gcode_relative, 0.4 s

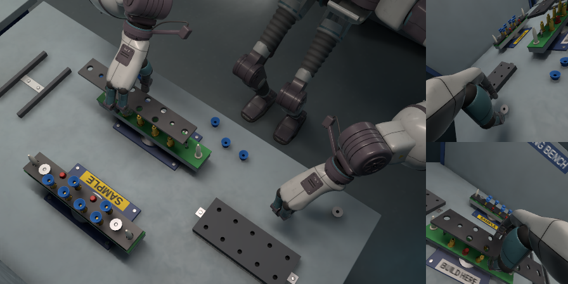R 753 -65 165, 0 -1 -100, 100 5 0, 51, tips 22 21 153, 30 92 155, 6 92 155. L 699 380 67, 1 1 -100, -94 35 0, 24, tips 21 -27 153, 22 -89 155, 9 -54 93. Base. Camera 1088 429 1058, -36 -27 -89, -63 78 2

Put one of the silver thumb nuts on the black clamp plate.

T1 G91 G1 X-4.3 Y31.1 Z-15.1 A0.0 B0.0 C0.0 S35.9
T2 G91 G1 X-0.6 Y0.9 Z-0.1 A0.0 B0.0 C0.0 S23.4
